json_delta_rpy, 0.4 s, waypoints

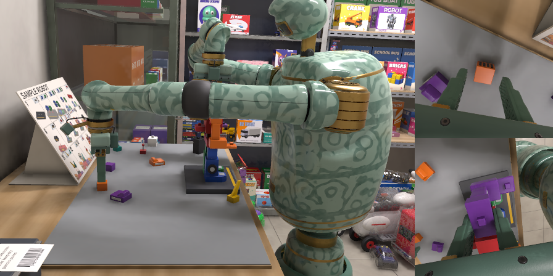R 345 -95 233, 1 0 -100, -100 -2 -1, 28. L 646 57 55, 0 0 -100, 19 -98 0, 48. Base. Camera 435 1020 416, -7 -97 -25, -100 6 5

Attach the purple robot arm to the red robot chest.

{"right": {"position": {"x": -0.7, "y": 13.3, "z": -4.7}, "rotation": {"roll": 0.0, "pitch": 0.1, "yaw": 0.1}, "grip": 0.00}, "left": {"position": {"x": 0.2, "y": 0.1, "z": -0.2}}, "base": {"forward": -0.1, "left": 0.0, "turn_left": 0.0}}
